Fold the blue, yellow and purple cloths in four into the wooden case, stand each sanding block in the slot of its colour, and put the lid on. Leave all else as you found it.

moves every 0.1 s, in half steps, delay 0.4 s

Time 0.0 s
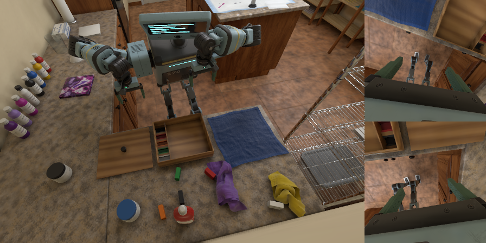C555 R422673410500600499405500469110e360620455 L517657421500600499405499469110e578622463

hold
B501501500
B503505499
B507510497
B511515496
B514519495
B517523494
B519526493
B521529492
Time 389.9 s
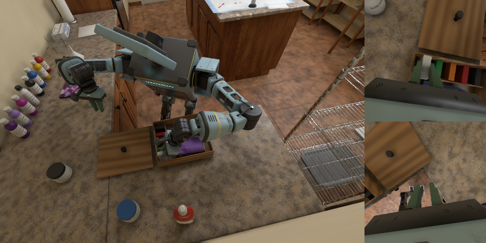C555 R384669390494598484401497515022e332643447 L465695338451587490480500598019e563659366

L500510500
L500510500
L500512500
L500512500
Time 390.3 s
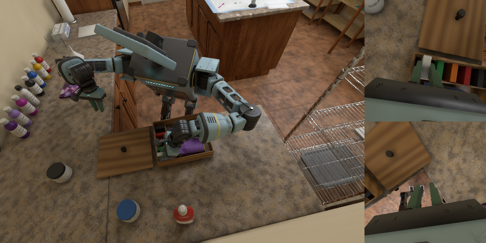C555 R384669390494598484401497515022e332643447 L464697337451587490480500598019e564660366

L500512500
L500510500
L500510500
L500512500
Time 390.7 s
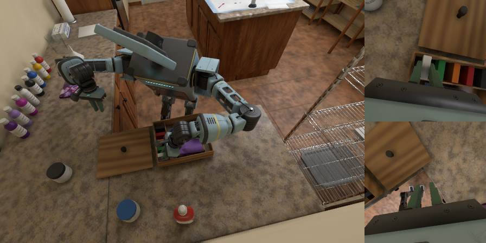C555 R384669390494598484401497515022e332643447 L464700338451587490480500598019e564662366

L500512500
L500512500
L500510500
L500510500
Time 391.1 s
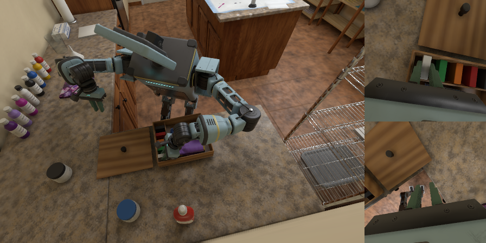C555 R384669390494598484401497515022e332643447 L464703337451587490480500598019e564663366

L500512500
L500500500
hold
hold
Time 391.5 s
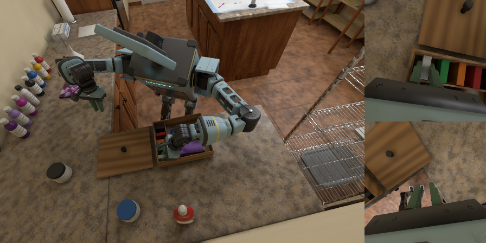C555 R384669390494598484401497515022e332643447 L464705337451587490480500598019e564664366

hold
hold
hold
L498500499500500500510
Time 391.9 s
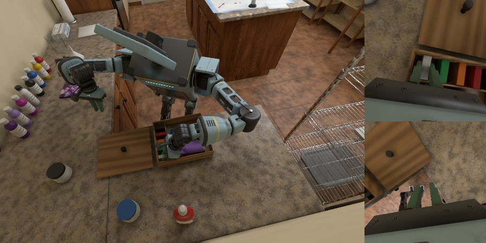C555 R384669390494598484401497515022e332643447 L464705337451587490480500598019e564664366

L498500499500500500507
hold
hold
hold
hold
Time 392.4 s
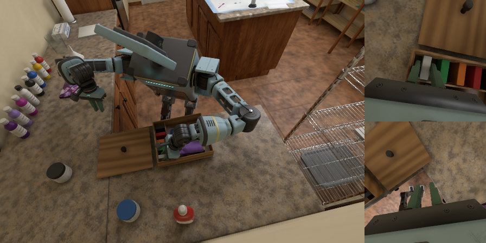C555 R384669390494598484401497515022e332643447 L464705337451587490480500598028e564664366

L503484500
L506468502
L506462502
L504462501
L504462501
L503466502
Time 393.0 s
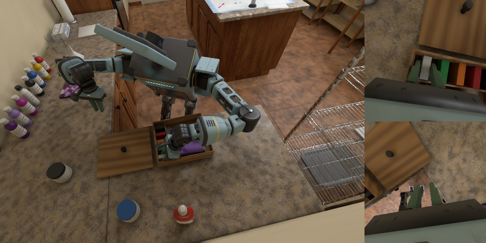C555 R384669390494598484401497515022e332643447 L464703337451587490480500598026e564663366

L503478502
hold
hold
hold
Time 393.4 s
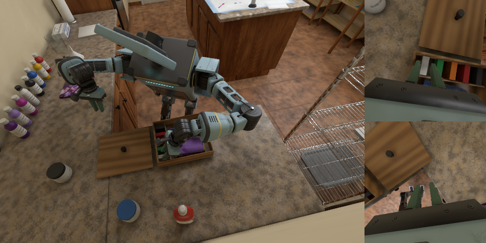C555 R384669390494598484401497515022e332643447 L466694338451587490480500598026e564660367

L485494504500500493524
L466484509502500487500e450470480
L444478516504500481500
L429476519503500475500
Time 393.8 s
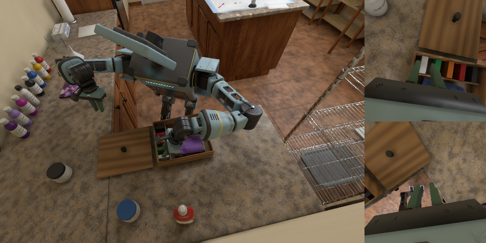C555 R384669390494598484401497515022e332643447 L466692338451587490480500598026e564660367

L419484522503500475500
L416496520505500476500
L416502520505500476500e380466494
L414502519502500477500
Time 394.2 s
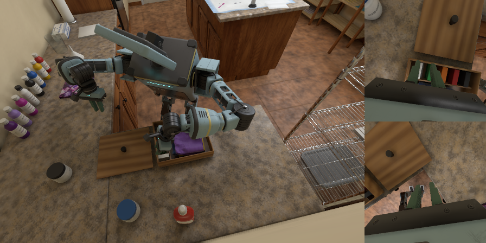C555 R384669390494598484401497515022e332643447 L457688341461592492481500598026e554654363

L416506520502500477500
L416512520504500478500
L419518519504500481500
L422526522504500485500
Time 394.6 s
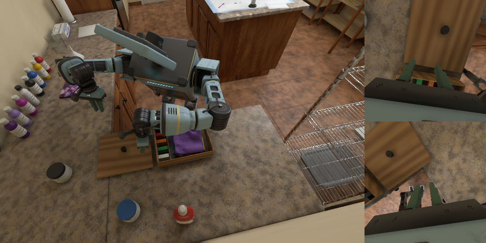C555 R384669390494598484401497515022e332643447 L438687345479598496480500598050e528647359

L437526518501500488500
L456520512500500493500e441504526
L478510506500500497500
L494502501
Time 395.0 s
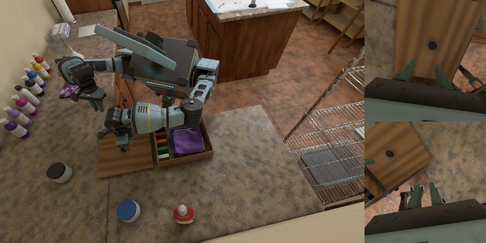C555 R384669390494598484401497515022e332643447 L420690350495600499481500598050e500645363

hold
hold
L498508499
L497516498
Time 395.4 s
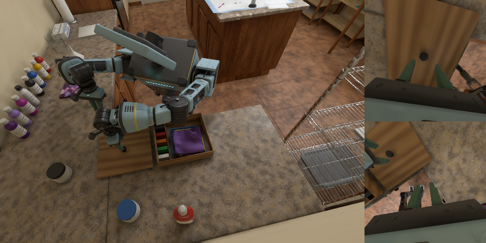C555 R384669390494598484401497515022e332643447 L411694352500600500481500598050e486646369

L496524495
L496530495
L496534495
L497534498
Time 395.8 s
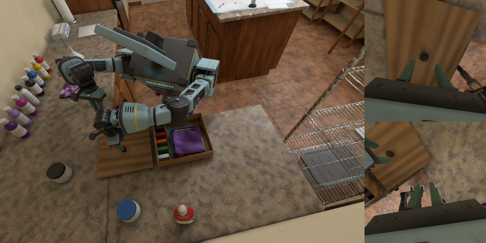C555 R384669390494598484401497515022e332643447 L411695352500600500481500598050e486647368

L498532499
L500532500
L501528498
L500518500
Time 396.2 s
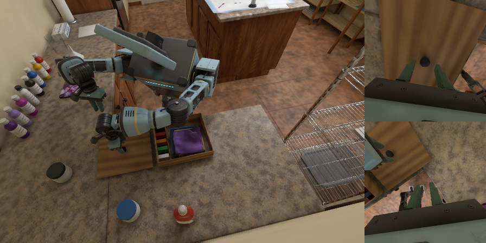C555 R384669390494598484401497515022e332643447 L411702351500600500481500598050e485651368

L500510500
hold
L500500500
hold
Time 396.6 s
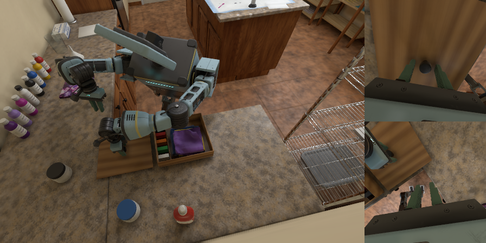C555 R384669390494598484401497515022e332643447 L411708350500600500481500598050e485654367

L500498500500500500492
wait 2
L500500500500500500492
hold
L500500500500500500492
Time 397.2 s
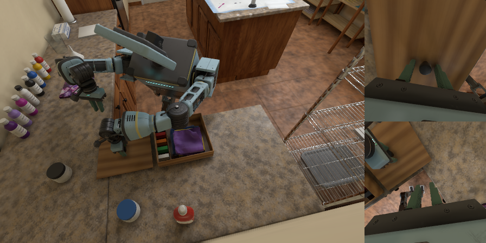C555 R384669390494598484401497515022e332643447 L411709351500600500481500598050e486655367

hold
L499500502500500500492
hold
hold
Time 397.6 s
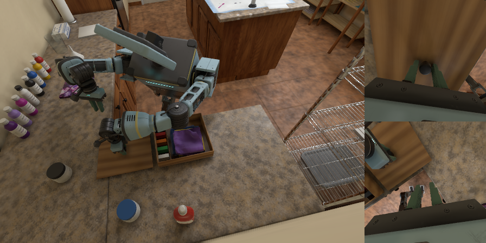C555 R384669390494598484401497515022e332643447 L411709350500600500481500598028e486655367

L500500500
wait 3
L500488500
L500474500
L498456499e497472508
L500442500e496466509
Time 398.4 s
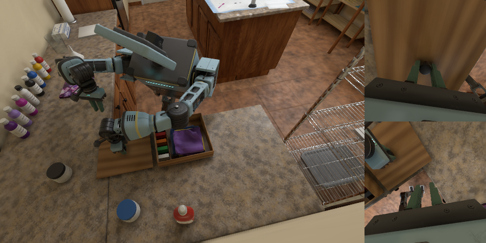C555 R384669390494598484401497515022e332643447 L410709351500600500481500598027e485655367

L500438500e497468510
L502442501e497468510
L512444501
L522448504
